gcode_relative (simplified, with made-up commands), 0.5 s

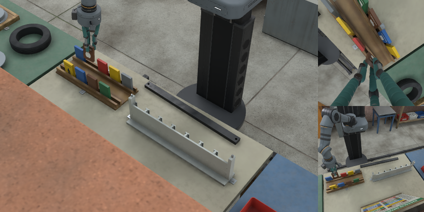R 582 -272 936, 9 -5 -99, 99 13 8, 19. Base. Camera 1596 1026 2254, -51 -46 -73, -65 76 -2

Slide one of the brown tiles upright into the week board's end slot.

G91 G1 X16.8 Y42.5 Z63.1 A-12.2 B-6.2 C30.7 S13.4
